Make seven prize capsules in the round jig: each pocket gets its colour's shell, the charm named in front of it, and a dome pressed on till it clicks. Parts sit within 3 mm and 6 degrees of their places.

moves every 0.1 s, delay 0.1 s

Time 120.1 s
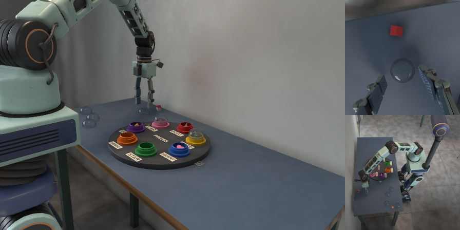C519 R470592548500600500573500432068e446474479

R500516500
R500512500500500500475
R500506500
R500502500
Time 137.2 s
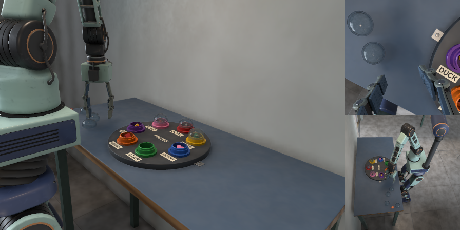C519 R430585493500600500599500489067e427439451

R475506525501519500500
R481506519501519500500
R489506511501516501500
R493506506500513501500
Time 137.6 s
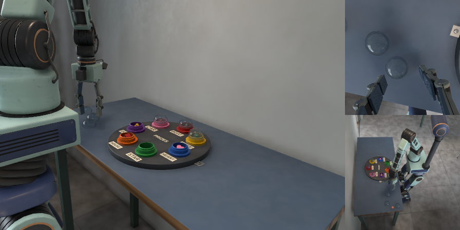C519 R420587503500600500592500462067e421443457

R498503503500507500500
hold
hold
R500500499
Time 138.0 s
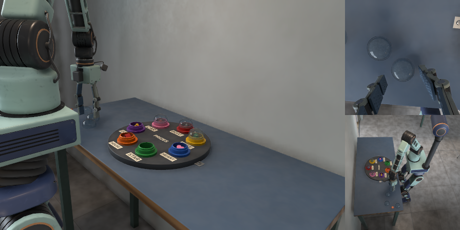C519 R419589504500600500589500454067e420443459

R500501499500501500500
R500505500500506500500
R501511500500510500500
R501516500500508500500
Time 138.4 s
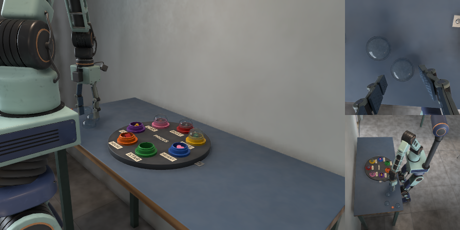C519 R419590504500600500586500449067e419445460

R500517500
R499515500
R500512500501500500475
R500507500
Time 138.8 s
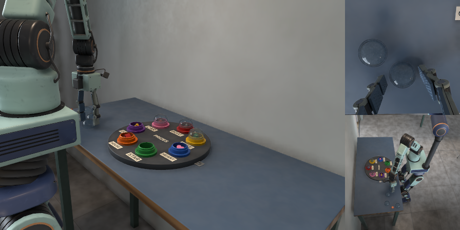C519 R419597504500600500583500445067e419448465

R500502500500500500500
R500500500
hold
hold
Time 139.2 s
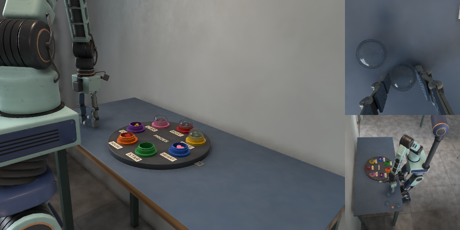C519 R420598504500600500583500444052e419449465

hold
hold
hold
R503494497
R507488493
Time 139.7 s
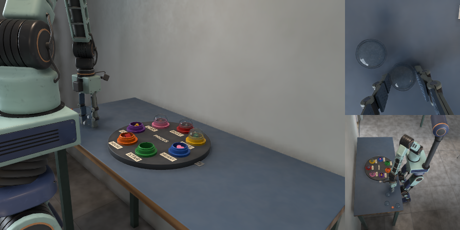C519 R420597504500600500583500444050e419448464

R515484485500501500500
R523484477
R530486471500502500500
R534488467
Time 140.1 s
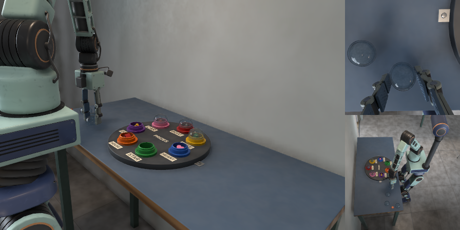C519 R427591496500600501583500444050e424441455

R536489464499502500500
R536489464
R536489465499501500500
R536490465499502499500
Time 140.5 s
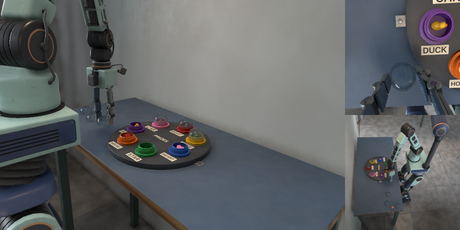C519 R443586481499600501581501441050e433436443

R537492464
R536493465499501499500
R530498471500502500500
R522503478
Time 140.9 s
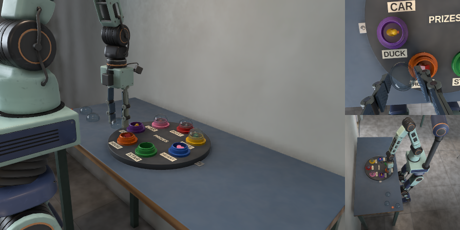C519 R458583466500600500580501440050e438433433

R513507487499501499500
R506508494
R502506498
R501502500
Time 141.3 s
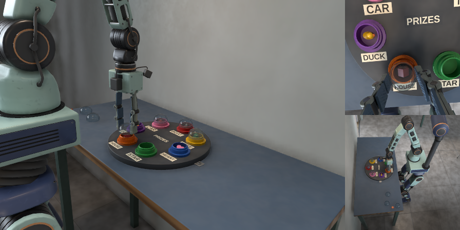C519 R463585461500600500579500438052e441434434

hold
hold
hold
R499503500499500500500
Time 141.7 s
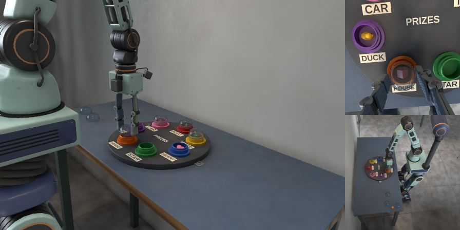C519 R463586461500600500579500438053e441434434

R499506500
R500506500499500500500
R500503500
R500501500
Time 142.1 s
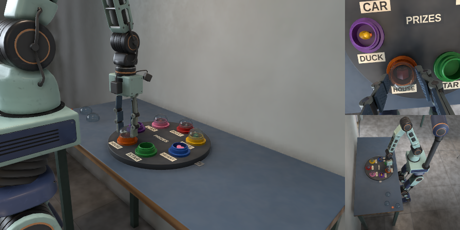C519 R463588461500600498579499439053e442436436

hold
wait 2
R500500500500500499500
R500500500501500498500
hold
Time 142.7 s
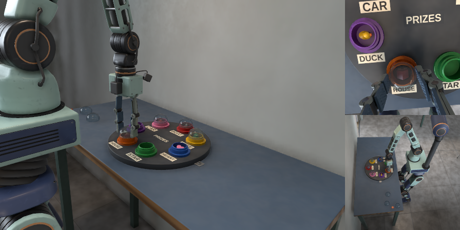C519 R463588461501600499579498438053e441436437

hold
hold
R500501500
R500502500
R500503500
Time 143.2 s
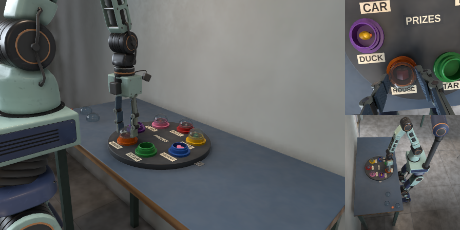C519 R463588461502600499579498438053e442436437

hold
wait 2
R500501500
hold
R500503500500500501500
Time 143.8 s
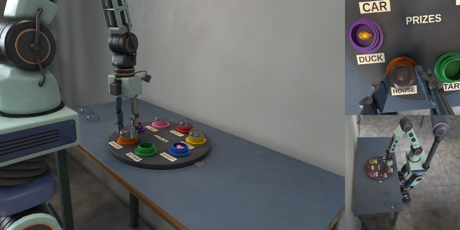C519 R463588461502600499579498438053e442436437

R500505500501500502500
R500507500
R500508500
hold
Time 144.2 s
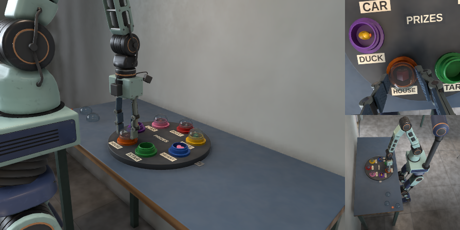C519 R463589461500600500579500438053e444436437

hold
R500504500
R500501500500500500510
R500500500500500500509
hold
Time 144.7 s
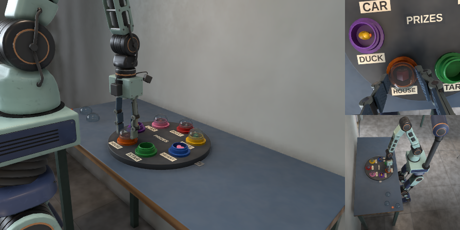C519 R463589461500600500579500439058e444436436

R499499500
hold
hold
hold
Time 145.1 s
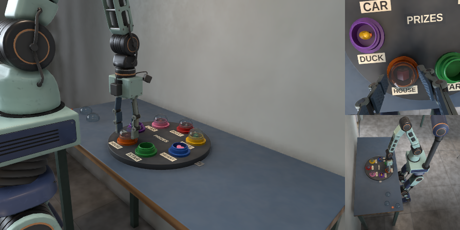C519 R463589461500600500579500438063e443436436

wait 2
R500492500500501500500
R499484501
R494474506500502500500
R488470513500504500478
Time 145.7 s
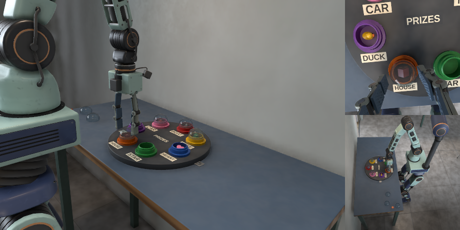C519 R462582462500600500578500437063e438433431

R478479524500505500500
R469491534499504500500
R465500539499504501500
R464504539500504501500
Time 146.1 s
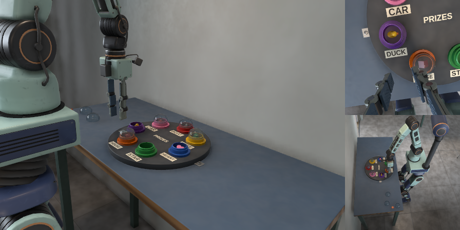C519 R450576475500600499573499432041e430431433

R465505538501504501500
R463505540501504500500
R464505539501505500500
R464505539501505501500
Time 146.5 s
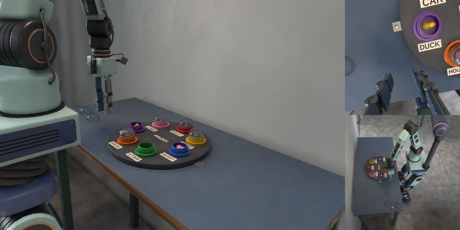C519 R435579492501600500569499427041e425435444

R465505538500504501500
R464505539500504501500
R464505540501504501500
R465505538501504500500
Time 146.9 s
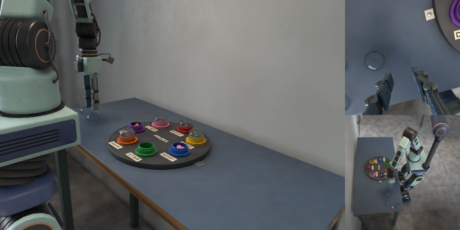C519 R420581509500600499564499423041e419441455

R464505539501504500500
R465505538501505501500
R465505539501505501500
R465505539501504500500
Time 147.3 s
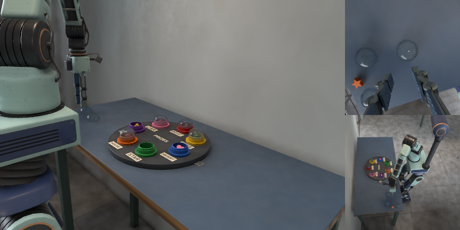C519 R404583525500600499558499419041e411449466

R464505539501504500500
R466506537501504501500
R472507530501504501500
R479508523501504500500
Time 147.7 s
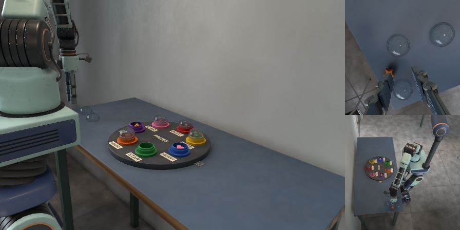C519 R390586541500600499553499415041e403459475

R487508514501503500500
R494507507
R499504503
hold
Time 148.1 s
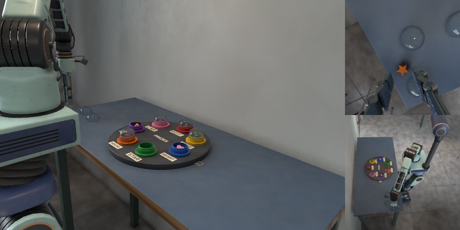C519 R386589545500600500551500414041e401464478

hold
R500500500500501500500
hold
R500500500500500500500
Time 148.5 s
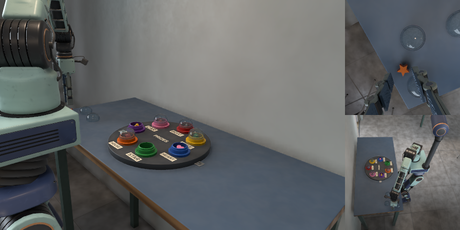C519 R386589545500600500550500414041e401464478

R501502500
R501509500
R501516500
R500516500
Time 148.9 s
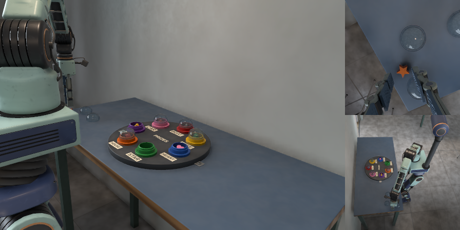C519 R386592545500600500551500414041e400466479

R500511500
R500507500
R500504501500500500481
R500502500
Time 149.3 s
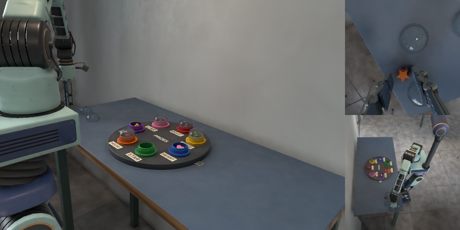C519 R386596545500600500551500414040e400468480

R500501500
hold
hold
hold
R500500500500500500492
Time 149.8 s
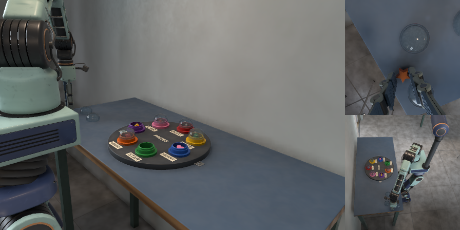C519 R386596545500600500551500414027e400468480

hold
hold
R501493498
R504485495
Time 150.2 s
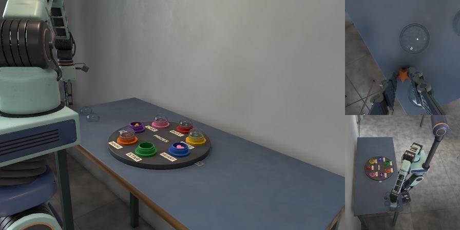C519 R386595545500600500551500414027e400467480

R512480487
R521479478500501500500
R528481470
R532484464499501500500
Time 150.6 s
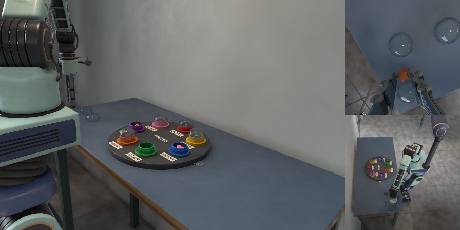C519 R395587536500600501550501413027e405456472

R535488461499502500500
R536491461
R536494461
R536495461499501499500
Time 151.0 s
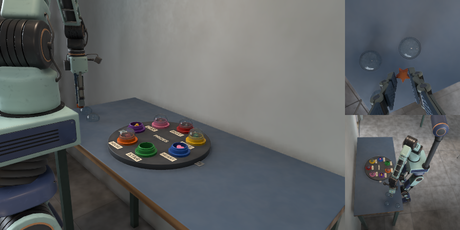C519 R410582519500600501548501412027e413445461

R536495461
R535495461499501500500
R535495461499502500500
R535495462
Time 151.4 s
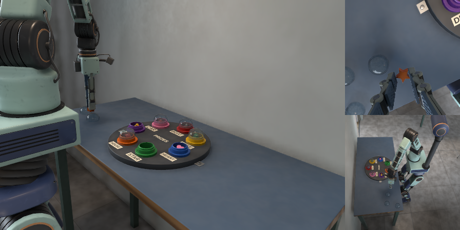C519 R426580502500600501546501411027e420438451

R536495461
R536495461499501500500
R537494461
R536494461499501499500
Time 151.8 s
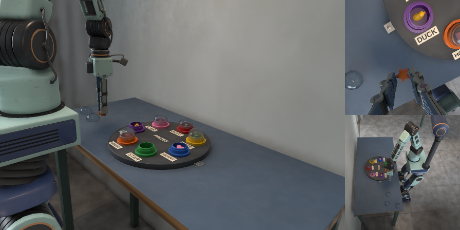C519 R441577485499600501545501411027e426433439

R536495461499502499500
R536495461
R536495461
R536496460499501499500
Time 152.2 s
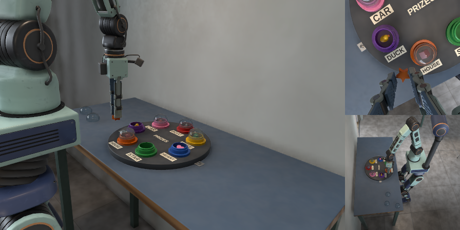C519 R459575466499600500543501410027e430430429

R536497460
R536499461499502499500
R536504462
R535510463
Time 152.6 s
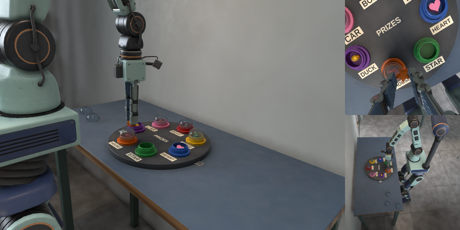C519 R472575451500600500542500409027e435430424

R527515472500501500500
R518518482
R509517491499501499500
R503513497
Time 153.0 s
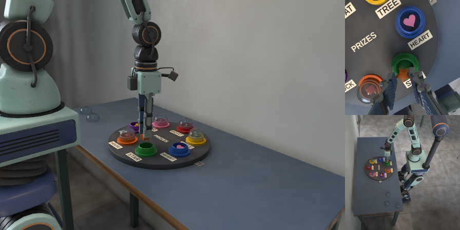C519 R481582442499600500540500408027e445433425

hold
R500502500
hold
R500500500
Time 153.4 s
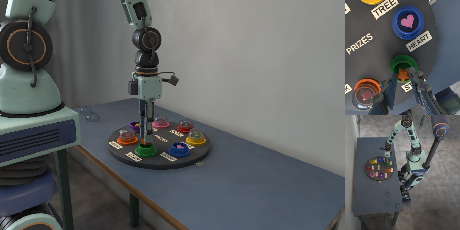C519 R481584442500600500540500408027e446434427

R500501500
R500506500
R500512500
R500511500
R500508500
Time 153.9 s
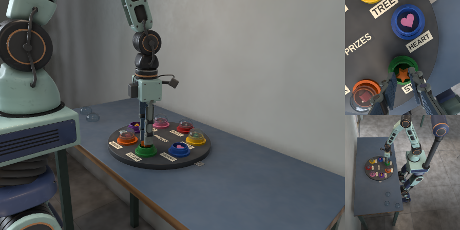C519 R481587441500600500540500408027e450436428

hold
R500501500500500500510
R500501500500500500509
hold
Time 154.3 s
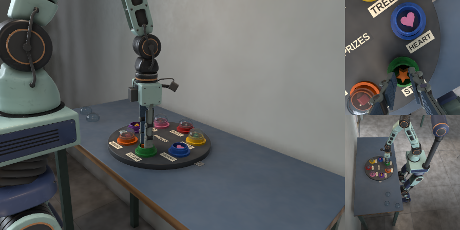C519 R481588441500600500540500408033e450436429

hold
hold
hold
R500500500
R501499499500500500490
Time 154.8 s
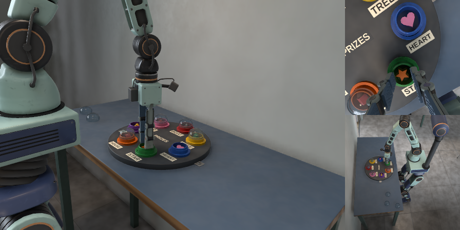C519 R481588441500600500540500408035e450436429

R501499499500500500464
R500499500
hold
hold
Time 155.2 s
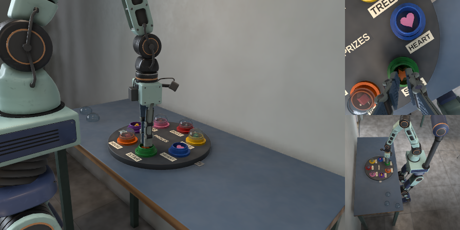C519 R481588441500600500540500408002e450436428

hold
R500501500
R500505500
R500509500
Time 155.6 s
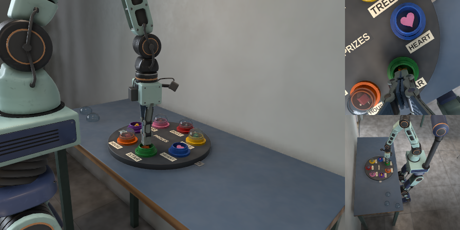C519 R481589441500600500540500408000e451437429

R500508500
R501504500
R501502499
hold
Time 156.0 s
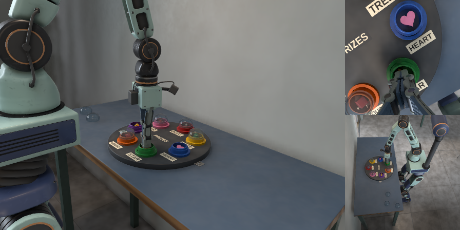C519 R481590441500600500540500408000e453438430

R501502498500499500500
hold
R501497499
R500491499500500500528
